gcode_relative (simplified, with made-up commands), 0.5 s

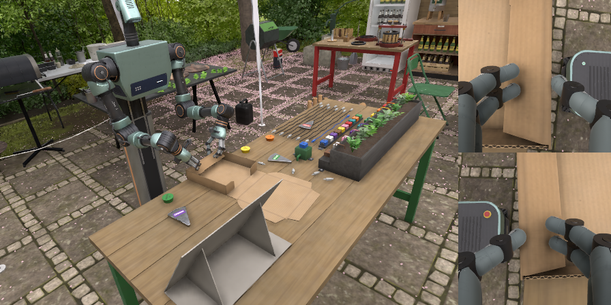R 455 -71 64, -2 57 -82, 100 3 0, 22, tips 0 -18 142, 12 19 146, -12 23 146. L 451 71 60, 2 -56 -83, -100 -2 -1, 32, tips 0 26 145, 12 -24 147, -12 -23 146. Base. Camera 1465 -907 832, -59 65 -48, 76 64 -8

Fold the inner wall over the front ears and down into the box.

T1 G91 G1 X5.8 Y0.5 Z9.4 A0.6 B-0.1 C0.2 S38.0
T1 M100 (thumb) 0.0 -8.8 3.1
T1 M100 (index) 0.0 1.7 0.3
T2 G91 G1 X5.2 Y-0.2 Z-3.3 A0.0 B0.0 C0.0 S21.9
T2 M100 (thumb) 0.0 -1.0 -0.5
M100 (base) -0.3 -0.1 0.0
